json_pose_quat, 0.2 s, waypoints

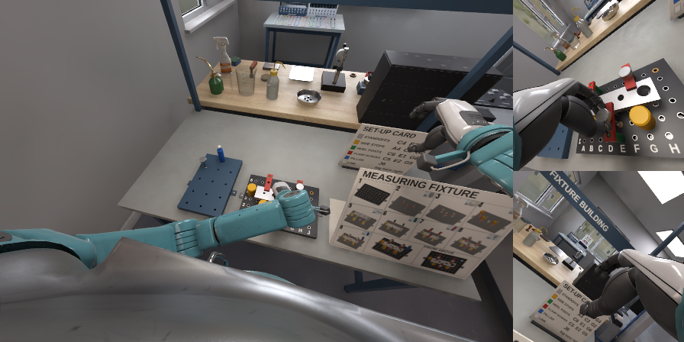R 501 -269 384, 56 0 -83, 83 0 56, 65, tips 15 6 125, 24 87 125, 7 87 126. L 381 5 101, 0 0 -100, -90 -44 0, 25, tips 15 -26 125, 24 -66 126, 7 -66 126. Base. Head 14 53. Camera 97 18 660, 58 15 -80, 25 -97 0
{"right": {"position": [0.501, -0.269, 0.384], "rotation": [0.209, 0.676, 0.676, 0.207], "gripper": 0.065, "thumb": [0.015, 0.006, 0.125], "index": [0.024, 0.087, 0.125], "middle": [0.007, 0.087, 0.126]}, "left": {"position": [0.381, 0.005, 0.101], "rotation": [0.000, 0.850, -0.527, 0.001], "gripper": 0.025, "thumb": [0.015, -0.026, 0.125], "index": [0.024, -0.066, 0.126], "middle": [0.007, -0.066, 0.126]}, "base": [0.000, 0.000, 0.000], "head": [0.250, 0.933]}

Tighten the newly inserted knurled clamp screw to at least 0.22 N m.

{"right": {"position": [0.502, -0.269, 0.384], "rotation": [0.204, 0.677, 0.677, 0.203], "gripper": 0.066, "index": [0.024, 0.086, 0.125]}, "left": {"position": [0.381, 0.004, 0.100], "rotation": [0.000, 0.787, -0.616, 0.001], "gripper": 0.008, "thumb": [0.016, -0.040, 0.121], "index": [0.023, -0.059, 0.124], "middle": [0.006, -0.061, 0.124]}, "base": [0.000, 0.000, 0.001]}
